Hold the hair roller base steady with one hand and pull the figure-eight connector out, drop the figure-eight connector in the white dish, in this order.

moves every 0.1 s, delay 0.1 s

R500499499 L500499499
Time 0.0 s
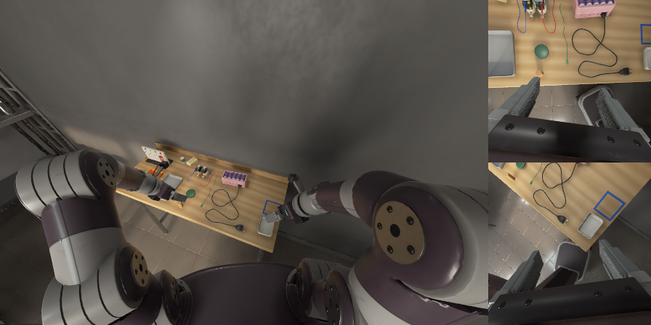C545 R532638320466590526586519547094e545532262 L426649352524590537585500447094e434547289

B500502497
B502508489
B504516477
B505524466
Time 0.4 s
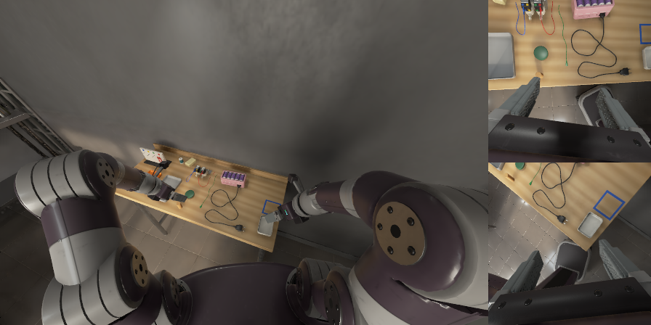C545 R532638320466590526586519547094e544532262 L425649352523590537585500447094e432547289

B507531456
B509537447
B510542439
R500500501 L500500501 B512547433
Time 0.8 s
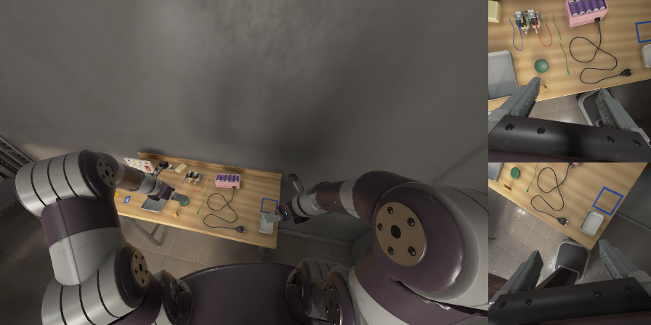C545 R532637320466590526586519547094e547532263 L426649352524590537585500447094e435547287

B513551428
B514552425
B514553423
B514553424
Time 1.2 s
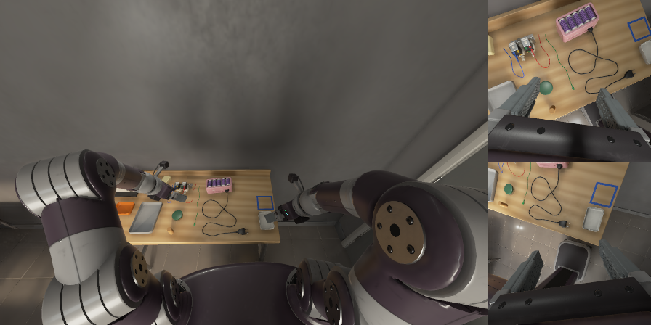C545 R532637320466590526586519547094e548532263 L426649353524590537585500447094e436547287

B514551426
B513549429
B511545435
B510540442
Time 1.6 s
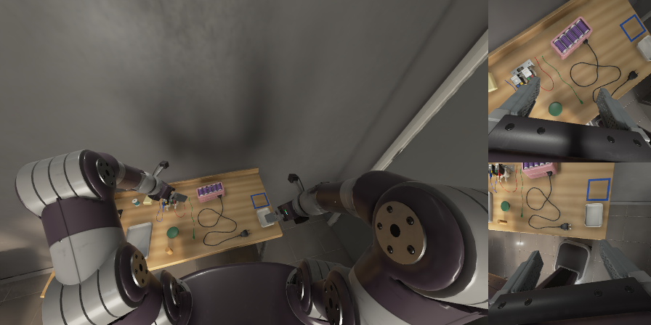C545 R533637320466590526586519547094e548532263 L426649352524590537585500447094e436547287

B508535451
B506528460
B505520470
B503513482
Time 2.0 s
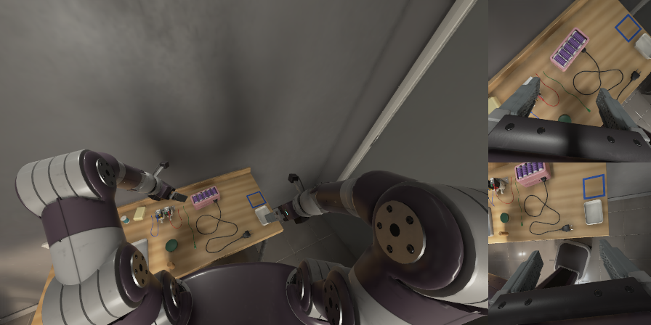C545 R533637320466590526586519547094e547532262 L427649352524590537585499447094e436547288

B501506493
hold
hold
R495503503 L501501501500501500500
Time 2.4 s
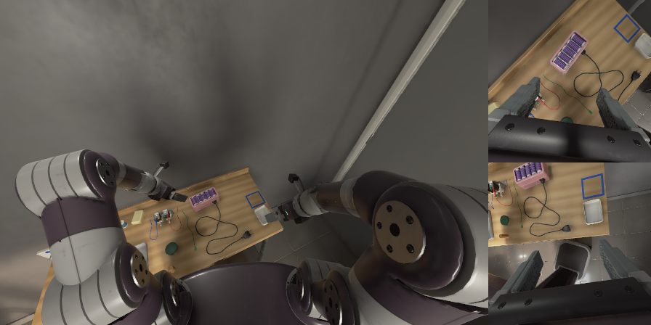C545 R533638320466590526586519547094e545532262 L426649352524590537585500447094e434547289

R486507508501500499500 L500505504500502500500
R477513514 L500508508500503500500
R470517520501500499500 L501510510500504500500
R466520523501500498500 L502512513500506500500
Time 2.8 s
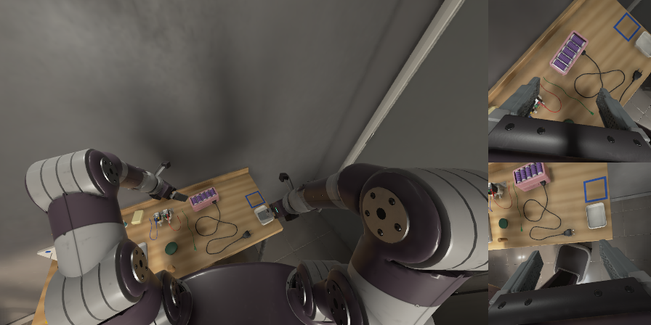C545 R523643327468591527587516547094e545534272 L426653356525590536582500443094e433550293

R463521524502500498496 L502514514500507500500
R462521524502500499500 L502516515500507500500
R462521524502500499486 L503518516501508501500
R462520524502499499500 L504519516501508501500
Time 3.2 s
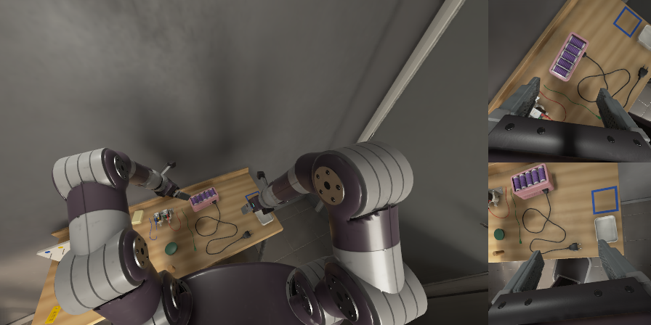C545 R507654338472592528587512548080e536541288 L427660363529590532575500434094e430557301

R462520525502499499491 L504520516500508500500
R462521525502500498500 L505521515500508500500
R462521525502500498491 L506522514501508500500
R462520525502500499500 L507522512501508500500
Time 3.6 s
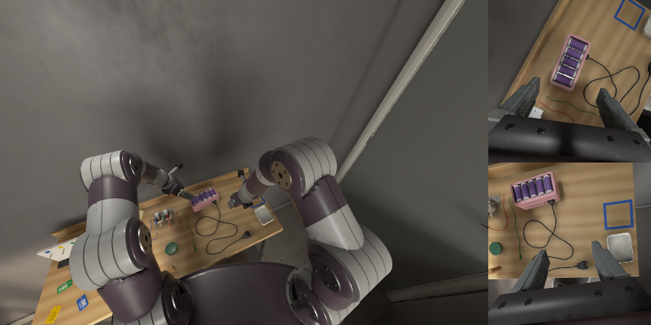C545 R492663348475592530587508548062e526548298 L429669369532590528567499426094e429565308

R463521525503500499491 L507521511501508501500
R466522524503500499500 L507520509500508501500
R469523523502500499490 L508519507500507500500
R474525522502500499500 L508517506501506500500
